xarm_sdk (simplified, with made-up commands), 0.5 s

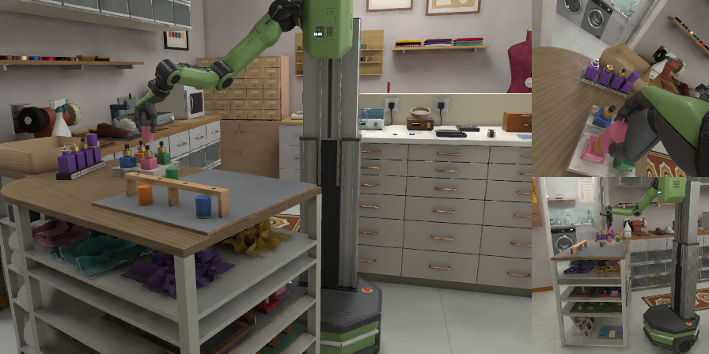R 450 -580 1058, -1 -1 -100, -28 -96 2, 32, tips 15 23 124, 24 70 125, 6 70 125, -10 43 56. Base. Camera 1882 244 1260, -94 -26 -24, -26 97 -2
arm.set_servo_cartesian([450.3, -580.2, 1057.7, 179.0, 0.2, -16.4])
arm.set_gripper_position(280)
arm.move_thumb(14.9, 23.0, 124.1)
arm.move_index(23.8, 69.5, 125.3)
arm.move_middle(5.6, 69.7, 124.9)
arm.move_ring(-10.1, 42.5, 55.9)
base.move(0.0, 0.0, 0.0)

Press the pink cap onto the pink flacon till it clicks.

arm.set_servo_cartesian([441.6, -585.9, 1053.5, 178.8, 0.9, -19.4])
arm.set_gripper_position(148)
arm.move_thumb(17.3, 50.3, 115.9)
arm.move_index(21.8, 54.1, 121.2)
arm.move_middle(5.4, 56.3, 120.0)
arm.move_ring(-10.1, 42.6, 55.8)
